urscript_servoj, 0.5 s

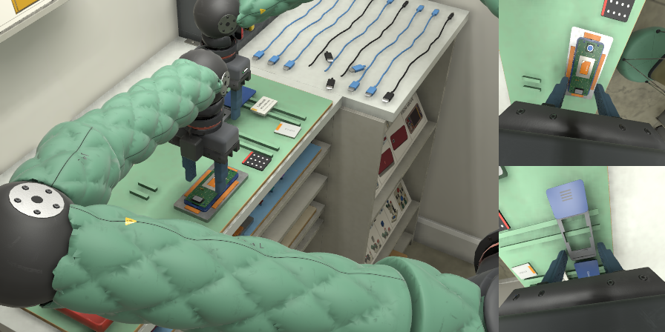R joints 106 27 -105 99 -77 81 -32, 772 -7 30, 0 0 -100, 98 20 0, 57. L joints 125 47 -121 124 107 -74 -10, 625 183 55, 0 0 -100, -98 -20 0, 50. Torso joints 457. Camera -62 828 901, 51 -56 -66, -74 -67 0
servoj([1.8533, 0.4727, -1.8275, 1.7261, -1.3441, 1.4085, -0.5670]) # right
rq_move(122) # right
servoj([2.1804, 0.8214, -2.1147, 2.1666, 1.8635, -1.2939, -0.1730]) # left
rq_move(140) # left
set_torso([0.457])

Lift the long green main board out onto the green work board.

servoj([2.1690, 0.8217, -2.1184, 2.1678, 1.8510, -1.2863, -0.1701]) # left
